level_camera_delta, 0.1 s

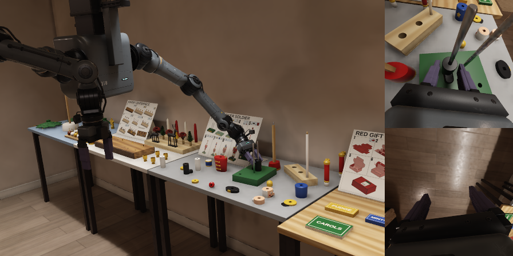R -334 371 1179, 0 100 0, 50 0 86, 94. L 293 667 1916, 43 64 -63, -83 1 -56, 43. Base. Camera 1532, -2 23 97, 100 7 0

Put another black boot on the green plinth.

R500500500 L480475526500501500500 B500500500
